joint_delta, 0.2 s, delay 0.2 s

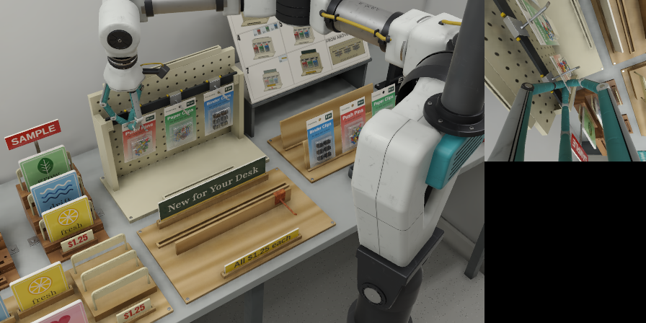R joints 88 12 -90 59 -105 85 123, 686 -1 208, 21 -11 -97, -25 95 -17, 0, tips 0 -4 199, 7 5 199, -5 3 199. Torso joints 499. Base. Camera -210 652 1048, 48 -57 -66, -76 -65 0

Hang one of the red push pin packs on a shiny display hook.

R500498498496496497499500t500508497i490493496m509495496 B500500500
